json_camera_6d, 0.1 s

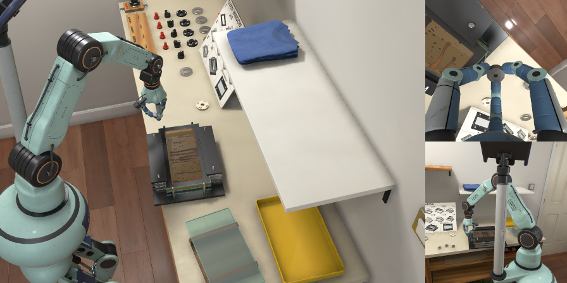R -215 -105 1978, 3 68 73, -40 -66 63, 22, tips 0 -20 146, 17 9 146, -17 9 146. Base. Camera 1491, -3 -68 -73
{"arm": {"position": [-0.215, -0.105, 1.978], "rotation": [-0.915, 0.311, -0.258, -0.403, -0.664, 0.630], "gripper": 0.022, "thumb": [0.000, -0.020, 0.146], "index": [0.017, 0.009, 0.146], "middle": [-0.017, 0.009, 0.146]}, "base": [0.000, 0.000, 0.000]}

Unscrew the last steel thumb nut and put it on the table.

{"arm": {"position": [-0.213, -0.120, 1.991], "rotation": [-0.998, -0.014, 0.056, 0.048, -0.740, 0.671], "gripper": 0.007, "thumb": [0.000, -0.004, 0.139], "index": [-0.001, -0.002, 0.136], "middle": [0.001, -0.001, 0.136]}, "base": [0.000, 0.000, 0.000]}
